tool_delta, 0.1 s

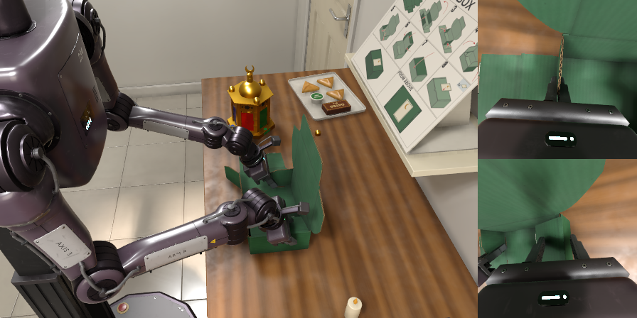R 106 867 667, 42 85 31, 9 31 -95, 50. L 76 918 895, 48 87 3, 8 0 -100, 3. Base. Camera 1796, -2 67 74, 100 4 0

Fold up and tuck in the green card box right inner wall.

R500502503498500500499 L492499509500498500502 B500500500
